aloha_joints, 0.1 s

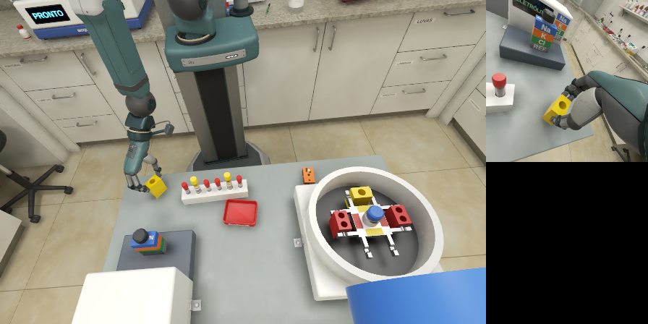R joints 30 43 132 -34 15, 458 -205 60, 11 11 -99, 74 -67 0, 41, tips 15 18 124, 24 74 125, 7 73 125. Torso joints 708. Base. Camera 900 64 669, -60 2 -80, 15 99 -8
[0.527, 0.753, 2.308, -0.586, 0.259, 0.42, 0.015, 0.018, 0.124, 0.024, 0.074, 0.125, 0.007, 0.073, 0.125, 0.708, 0.000, 0.000, 0.000]

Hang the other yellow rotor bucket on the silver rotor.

[0.542, 0.780, 2.335, -0.678, 0.469, 0.27, 0.015, 0.023, 0.123, 0.024, 0.071, 0.125, 0.006, 0.069, 0.124, 0.708, 0.000, 0.000, 0.000]
